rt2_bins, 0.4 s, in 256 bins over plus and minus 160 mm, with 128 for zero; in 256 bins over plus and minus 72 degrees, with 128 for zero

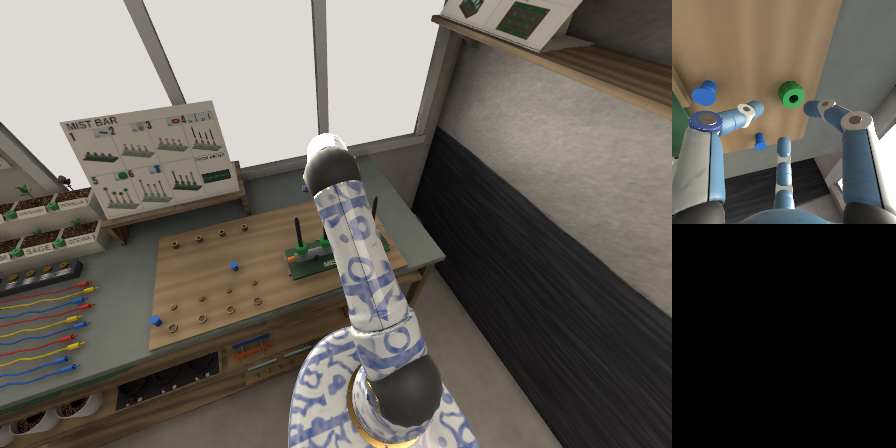R 694 -108 847, 28 -14 -95, 85 -42 31, 52, tips 0 -35 146, 30 17 147, -29 17 146. Base. Camera 14 124 1514, 62 -22 -75, -34 -94 0

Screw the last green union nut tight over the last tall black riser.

0 133 127 120 127 127 136 160 128 128 128 128 128 128 128 128 128 128 128 128
